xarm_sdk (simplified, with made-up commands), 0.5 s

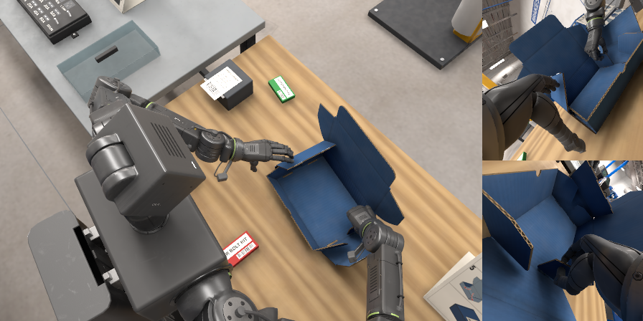R 506 -118 846, 18 -3 -98, 14 99 0, 0, tips 14 30 90, 17 41 90, 6 38 52, -9 36 47, -18 35 42. L 395 136 904, 41 -23 -88, -77 43 -47, 81, tips 13 19 99, 17 -97 99, 3 -98 101, -10 -98 98, -22 -92 83. Base. Camera 84 -303 2034, 19 40 -90, 86 -51 -4
right.set_servo_cartesian([506.0, -118.0, 846.1, -179.9, 10.3, 172.2])
right.set_gripper_position(0)
right.move_thumb(14.1, 29.6, 89.7)
right.move_index(16.6, 41.4, 89.9)
right.move_middle(5.6, 37.8, 51.7)
right.move_ring(-8.5, 35.8, 46.6)
right.move_little(-18.3, 35.2, 42.4)
left.set_servo_cartesian([395.0, 136.2, 904.2, -152.0, -0.2, -119.1])
left.set_gripper_position(850)
left.move_thumb(12.6, 18.6, 99.0)
left.move_index(16.8, -97.3, 99.3)
left.move_middle(3.2, -97.8, 100.9)
left.move_ring(-10.1, -98.5, 97.5)
left.move_little(-22.4, -91.7, 83.0)
base.move(0.0, 0.0, 0.0)

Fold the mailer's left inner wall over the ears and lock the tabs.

right.set_servo_cartesian([505.4, -118.7, 837.8, -179.9, 9.9, 172.4])
right.move_thumb(17.8, 51.1, 76.3)
right.move_index(21.1, 23.4, 74.3)
right.move_middle(5.4, 37.4, 53.5)
right.move_ring(-8.8, 35.2, 47.2)
right.move_little(-17.9, 35.2, 42.3)
left.set_servo_cartesian([395.6, 111.1, 888.0, -146.0, -0.2, -111.4])
left.move_thumb(12.3, 18.2, 99.5)
left.move_index(18.3, -97.1, 99.4)
left.move_middle(2.9, -97.3, 101.0)
left.move_ring(-10.2, -98.6, 97.5)
left.move_little(-23.0, -94.1, 80.8)
